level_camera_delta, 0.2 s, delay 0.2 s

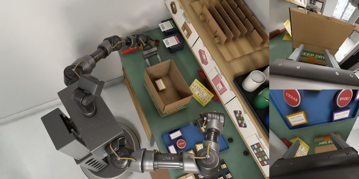R 363 1374 395, -13 95 28, -91 -1 -41, 103. L 110 1397 800, 38 24 -90, -92 0 -39, 70. Base. Camera 1535, -2 91 40, 100 3 0

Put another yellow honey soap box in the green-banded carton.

R573562496490499494500 L500500500 B500500500
